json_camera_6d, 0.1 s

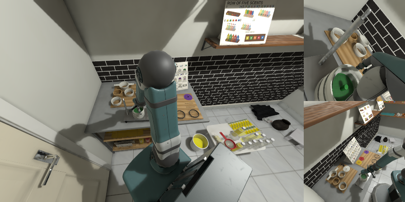R -115 56 828, 5 64 77, -45 -67 58, 73, tips 15 -13 122, 15 106 124, 6 44 71. Base. Head -39 49. Camera 1598, 0 -66 -75
{"arm": {"position": [-0.115, 0.056, 0.828], "rotation": [-0.892, 0.373, -0.256, -0.450, -0.675, 0.585], "gripper": 0.073, "thumb": [0.015, -0.013, 0.122], "index": [0.015, 0.106, 0.124], "middle": [0.006, 0.044, 0.071]}, "base": [0.000, 0.000, 0.000], "head": [-0.688, 0.849]}

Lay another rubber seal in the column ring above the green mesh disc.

{"arm": {"position": [-0.114, 0.045, 0.816], "rotation": [-0.892, 0.373, -0.257, -0.451, -0.675, 0.584], "gripper": 0.072, "thumb": [0.015, -0.013, 0.122], "index": [0.015, 0.107, 0.124], "middle": [0.006, 0.043, 0.073]}, "base": [0.000, 0.000, 0.000], "head": [-0.687, 0.849]}
